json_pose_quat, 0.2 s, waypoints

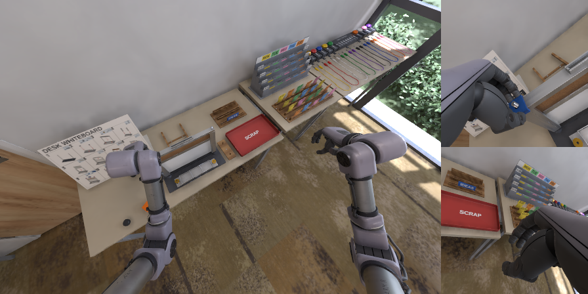R 501 -399 347, 0 0 -100, 100 0 0, 33, tips 15 23 124, 23 70 125, 5 71 125, -11 40 66, -27 37 59. L 470 310 301, 1 0 -100, -88 -48 -1, 24, tips 14 -27 124, 22 -66 125, 5 -66 126, -12 -43 55, -28 -40 51. Base. Head 0 63. Camera 223 0 885, 45 0 -89, 0 -100 0
{"right": {"position": [0.501, -0.399, 0.347], "rotation": [0.000, 0.707, 0.708, 0.001], "gripper": 0.033, "thumb": [0.015, 0.023, 0.124], "index": [0.023, 0.070, 0.125], "middle": [0.005, 0.071, 0.125], "ring": [-0.011, 0.040, 0.066], "little": [-0.027, 0.037, 0.059]}, "left": {"position": [0.470, 0.310, 0.301], "rotation": [0.004, -0.860, 0.510, -0.002], "gripper": 0.024, "thumb": [0.014, -0.027, 0.124], "index": [0.022, -0.066, 0.125], "middle": [0.005, -0.066, 0.126], "ring": [-0.012, -0.043, 0.055], "little": [-0.028, -0.040, 0.051]}, "base": [0.000, 0.000, 0.000], "head": [0.000, 1.100]}

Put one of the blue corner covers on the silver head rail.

{"right": {"position": [0.501, -0.400, 0.347], "thumb": [0.015, 0.022, 0.124], "index": [0.023, 0.071, 0.125], "little": [-0.027, 0.038, 0.059]}, "left": {"position": [0.469, 0.310, 0.301], "thumb": [0.015, -0.026, 0.124], "index": [0.022, -0.067, 0.125], "middle": [0.005, -0.067, 0.126], "ring": [-0.012, -0.043, 0.056], "little": [-0.028, -0.039, 0.051]}}
